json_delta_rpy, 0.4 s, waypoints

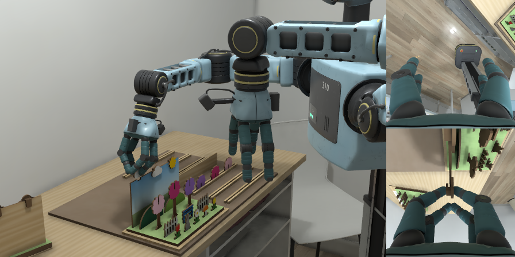R 569 -76 179, 23 30 -93, -79 62 0, 6, tips 19 -12 130, 19 9 130, -19 6 130, -19 -3 130. L 363 306 335, 0 0 -100, 0 -100 0, 112, tips 19 66 131, 19 -66 131, -19 -66 131, -19 66 131. Base. Camera 569 1188 676, -11 -95 -30, -99 12 -1

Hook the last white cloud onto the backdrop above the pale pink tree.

{"right": {"position": {"x": -0.6, "y": 2.7, "z": -3.4}, "rotation": {"roll": -2.7, "pitch": 3.5, "yaw": 0.4}, "grip": 0.00, "thumb": {"thumb_x": 0.0, "thumb_y": 25.4, "thumb_z": -14.3}, "index": {"index_x": 0.0, "index_y": -37.0, "index_z": -28.0}, "middle": {"middle_x": 0.0, "middle_y": -35.8, "middle_z": -27.4}, "ring": {"ring_x": 0.0, "ring_y": 35.6, "ring_z": -29.3}}, "left": {"position": {"x": -0.1, "y": 0.1, "z": 0.0}, "rotation": {"roll": 0.0, "pitch": -0.1, "yaw": 0.0}}, "base": {"forward": 0.0, "left": 0.1, "turn_left": 0.0}}
